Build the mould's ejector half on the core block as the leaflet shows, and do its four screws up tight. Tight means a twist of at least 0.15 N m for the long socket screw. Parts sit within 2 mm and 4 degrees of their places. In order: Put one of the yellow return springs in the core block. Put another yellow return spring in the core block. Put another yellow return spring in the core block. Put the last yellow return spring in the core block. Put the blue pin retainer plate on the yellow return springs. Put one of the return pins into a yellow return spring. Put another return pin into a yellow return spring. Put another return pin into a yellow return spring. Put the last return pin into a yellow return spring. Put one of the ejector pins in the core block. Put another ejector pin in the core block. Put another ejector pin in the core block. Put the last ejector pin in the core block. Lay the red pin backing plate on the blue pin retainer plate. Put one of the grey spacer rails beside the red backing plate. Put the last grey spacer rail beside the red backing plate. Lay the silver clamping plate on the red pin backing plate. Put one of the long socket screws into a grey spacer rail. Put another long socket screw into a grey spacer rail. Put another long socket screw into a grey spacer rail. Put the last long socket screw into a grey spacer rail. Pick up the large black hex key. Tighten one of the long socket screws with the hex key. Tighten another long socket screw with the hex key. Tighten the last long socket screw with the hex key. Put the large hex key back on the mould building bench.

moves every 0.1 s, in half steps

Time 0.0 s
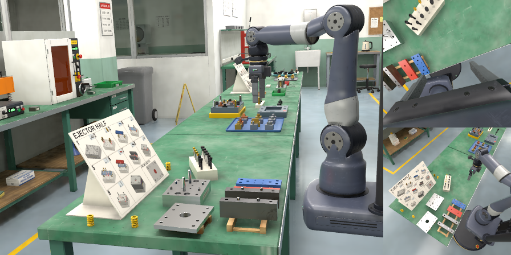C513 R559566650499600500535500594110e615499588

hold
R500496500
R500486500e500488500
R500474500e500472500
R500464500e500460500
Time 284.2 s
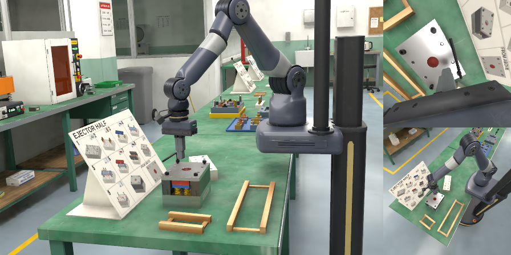C513 R486604599500600499412500548000e535486632

R451500518500516500500
R451498536500516500500
R469498563500518500500
R500498578500518502500
R540498567500516502500
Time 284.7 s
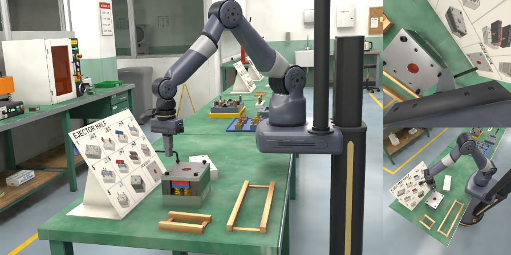C513 R475604608501600500421501562000e530487638

R570498537500516500500
R576498490500516500500
R563498452500516500500
R523500431502516500500
R481500428500518500500
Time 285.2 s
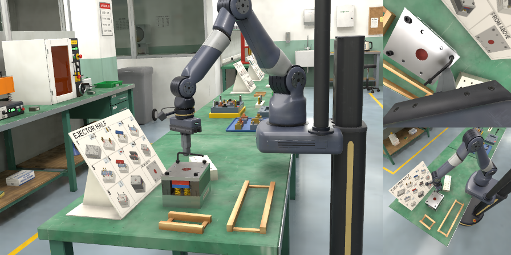C513 R490604608500600500432500573000e537482636

R445500451500518500500
R425498489500516500500
R434498536498516500500
R459500569498516500500
R504498577500516500500
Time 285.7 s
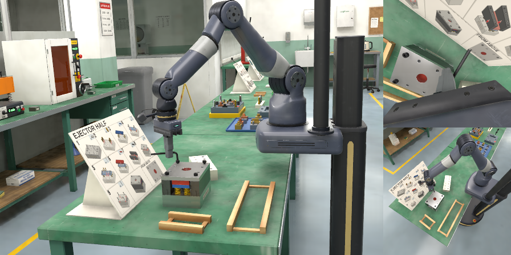C513 R476604605500600500445500583000e530489637

R546498563500516500500
R572498526500516502500
R577498488500518502500
R554498448500516500500
R520498428500516500500
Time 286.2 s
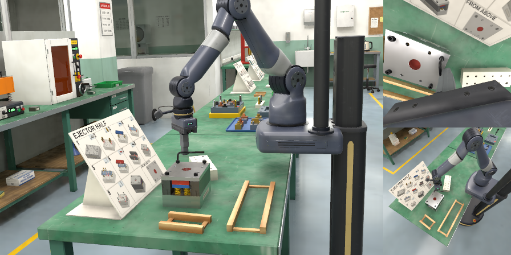C513 R489604612499600500459500591000e537482638

R476500432500516498500
R440500454500516498500
R426500499500518500500
R433498540500518500500
R469498569498516500500
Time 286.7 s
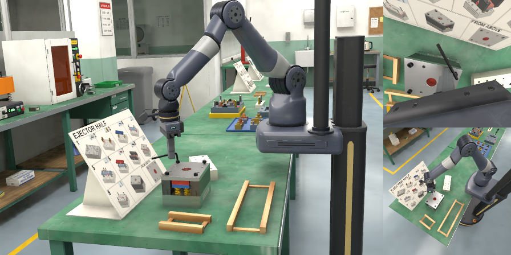C513 R476604603501600500475500597000e530489634

R508498578499516502500
R549498558500516502500
R576498527500516500500
R575498480500516500500
R555498444500516500500
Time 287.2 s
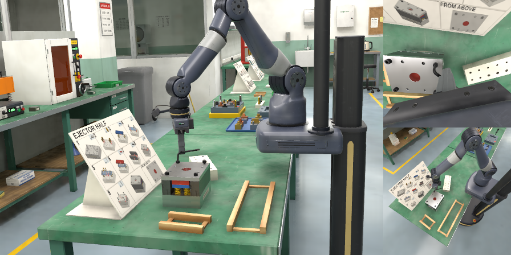C513 R488604613500600499490501600000e536482639

R512500427502516500500
R470500431500518500500
R436500464500518500500
R424500501500516500500
R439498545498516500500
